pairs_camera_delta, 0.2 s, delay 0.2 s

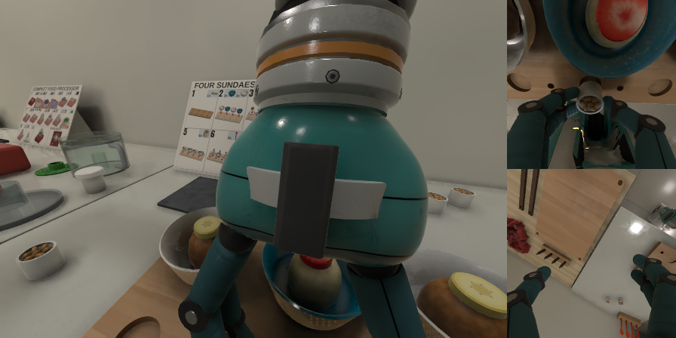R 529 -77 -144, 23 85 48, -96 29 -6, 112, tips 0 -65 145, 12 64 147, -12 63 147. L 17 120 103, -8 99 12, 94 12 -31, 28, tips 0 22 145, 12 -24 147, -12 -22 146. Base. Head 19 22. Camera 221, 0 -93 -37

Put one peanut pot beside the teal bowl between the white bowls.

R: position x=+0 y=+0 z=+0 rotation rx=+0.0 ry=+0.0 rz=+0.0 grip=+1 thumb thumb_x=+0 thumb_y=+0 thumb_z=+0 index index_x=+0 index_y=+0 index_z=+0 middle middle_x=+0 middle_y=+0 middle_z=+0 | L: position x=+0 y=+1 z=+1 rotation rx=+0.3 ry=+0.2 rz=-0.3 grip=-14 thumb thumb_x=+0 thumb_y=-9 thumb_z=-3 index index_x=+0 index_y=+6 index_z=-1 middle middle_x=+0 middle_y=+6 middle_z=-2 | head pan=-0.1 tilt=+0.0
